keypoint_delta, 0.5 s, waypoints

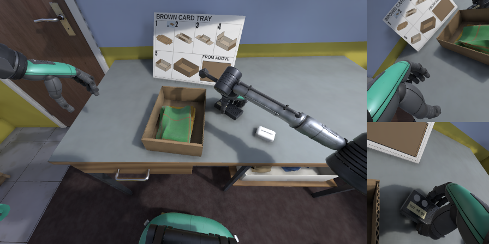R 181 425 412, -1 100 1, 71 0 70, 50, tips 16 15 125, 21 80 125, 4 80 125, -12 80 122, -28 78 109. L -311 266 305, 0 100 0, -50 0 -87, 67, tips 15 -6 125, 21 -88 126, 4 -88 125, -13 -88 121, -27 -90 109. Base. Head 8 40. Camera 1221, -2 79 62, 100 3 0

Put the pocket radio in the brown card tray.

R499494500512500511492499490t501526495i500486498m500491498r500497500l501500500 L500500501498499495502499503t500500500i500500500m500501500r500500500l500500500 B500500500
